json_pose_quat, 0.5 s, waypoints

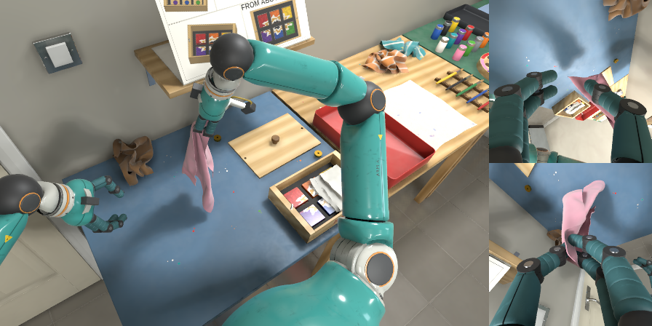R 511 -103 337, 37 9 -93, -75 62 -24, 0, tips 0 -3 145, 12 5 146, -12 1 147. L 498 133 218, 16 -54 -83, 76 -47 45, 36, tips 0 27 146, 12 -25 146, -12 -26 146. Base. Camera 31 131 862, 50 -37 -78, -56 -83 3
{"right": {"position": [0.511, -0.103, 0.337], "rotation": [0.189, -0.433, 0.880, -0.043], "gripper": 0.000, "thumb": [0.000, -0.003, 0.145], "index": [0.012, 0.005, 0.146], "middle": [-0.012, 0.001, 0.147]}, "left": {"position": [0.498, 0.133, 0.218], "rotation": [0.290, 0.855, 0.428, -0.049], "gripper": 0.036, "thumb": [0.000, 0.027, 0.146], "index": [0.012, -0.025, 0.146], "middle": [-0.012, -0.026, 0.146]}, "base": [0.000, 0.000, 0.000]}

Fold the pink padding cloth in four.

{"right": {"position": [0.496, -0.112, 0.342], "rotation": [0.196, -0.298, 0.934, -0.005], "thumb": [0.000, 0.021, 0.130], "index": [0.012, -0.014, 0.137], "middle": [-0.012, -0.017, 0.136]}, "left": {"position": [0.484, 0.113, 0.188], "rotation": [0.324, 0.766, 0.530, -0.167], "thumb": [0.000, 0.027, 0.145], "index": [0.012, -0.026, 0.146]}}
